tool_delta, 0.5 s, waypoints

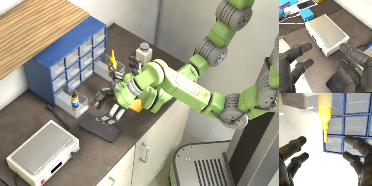R 9 1248 1193, -48 17 86, -87 0 -49, 71, tips 19 -43 147, 18 43 147, -18 43 147, -18 -44 147. L -66 1175 889, -75 63 -23, -29 0 96, 50, tips 19 33 147, 18 -33 147, -18 -32 146, -18 33 146. Camera 1405, 5 77 64, 100 -7 0

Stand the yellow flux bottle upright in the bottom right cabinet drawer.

R461500467501500500504t500498500i500502500m500501500r500498500 L500500500500500500501t500500500i500500500m500500500r500499500
